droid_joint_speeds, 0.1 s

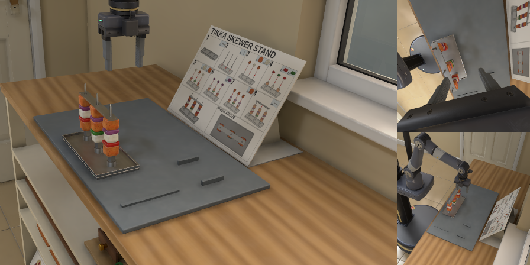R joints 5 29 72 0 79 85, 531 -41 242, 0 0 -100, 100 -1 0, 70. Torso joints 532. Base. Camera 56 -1072 585, 51 75 -42, 84 -54 6

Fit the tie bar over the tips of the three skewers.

done
